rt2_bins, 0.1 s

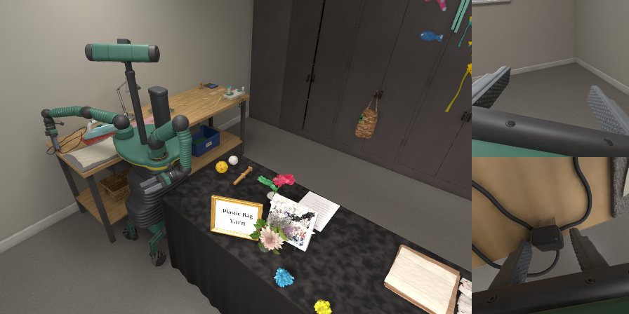R 388 -679 79, 16 23 -96, 2 97 24, 55. L 297 368 193, 95 -30 -11, -32 -89 -31, 110. Base. Camera 909 1544 1266, -64 -52 -57, -64 77 1

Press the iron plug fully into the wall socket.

0 128 128 128 128 128 128 220 128 128 128 128 128 128 0 128 128 128
